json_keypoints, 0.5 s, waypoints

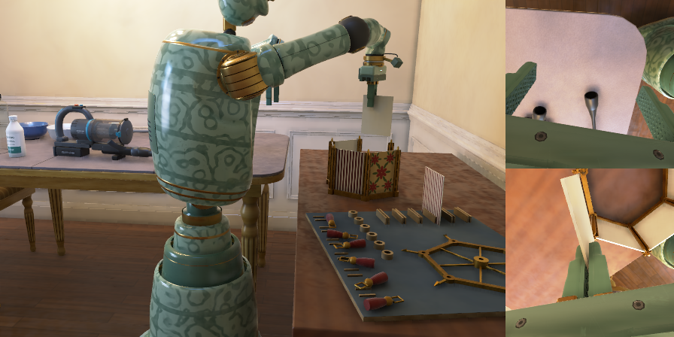R 566 11 269, 0 0 -100, -76 -65 0, 1. L 341 392 241, 1 0 -100, -50 -87 0, 110. Base. Camera -174 -1359 435, 23 94 -25, 97 -24 1
{"right": {"points": [566.1, 11.4, 388.8, 574.7, 18.2, 268.8, 558.3, 4.3, 268.8]}, "left": {"points": [340.3, 393.1, 361.0, 308.8, 336.1, 241.0, 373.6, 448.8, 241.0]}, "base": [0.0, 0.0, 0.000]}

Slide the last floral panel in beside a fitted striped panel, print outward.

{"right": {"points": [567.2, 10.6, 301.6, 574.9, 17.4, 181.6, 559.2, 4.3, 181.6]}, "left": {"points": [340.2, 392.7, 361.1, 308.8, 335.8, 241.1, 373.6, 448.5, 241.0]}, "base": [0.0, -0.1, 0.000]}
